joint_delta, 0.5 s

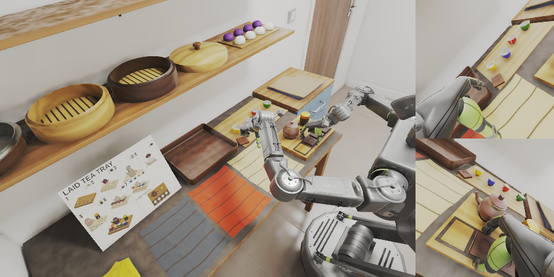R joints 81 41 -76 134 55 -96 94, 402 -93 46, -3 14 -99, 99 -9 -4, 63, tips 15 8 124, 24 85 125, 6 86 125, -10 41 64, -22 40 58. L joints 102 41 -86 87 82 -69 28, 589 170 144, 0 0 -100, -94 34 0, 96, tips 15 12 123, 24 -106 124, 7 -106 126, -10 -40 66, -22 -39 59. Torso joints 245. Base. Camera 95 903 939, 56 -51 -66, -73 -67 -11

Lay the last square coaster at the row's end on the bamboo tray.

R562481520496563444481503t500498500i500502500m500502500r500499502l501500501 L492481498475499510488477t500480502i500515502m500515500r500500499l500500500 B500500500
